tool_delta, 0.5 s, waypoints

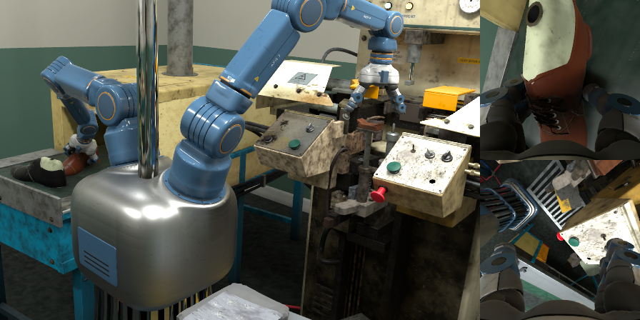R 384 229 1350, 0 100 0, 99 0 11, 115, tips 0 -72 116, 15 70 117, -15 70 117. L -621 583 1925, -32 77 56, 89 44 -10, 63, tips 0 42 115, 15 -42 117, -15 -44 117. Camera 1374, 1 29 96, 100 -4 0

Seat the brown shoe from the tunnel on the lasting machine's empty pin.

R500500500 L498499505474515495522t500512501i500489500m499491500
